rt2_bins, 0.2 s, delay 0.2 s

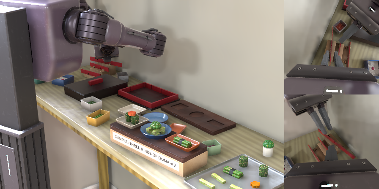R 607 157 95, 59 56 -58, 69 -72 1, 0. L 650 217 118, -3 -51 -86, -100 8 0, 17. Base. Camera -1078 -1190 733, 77 52 -36, 55 -83 -3

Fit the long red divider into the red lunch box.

0 131 130 125 129 130 128 255 128 127 119 128 128 128 216 128 128 128
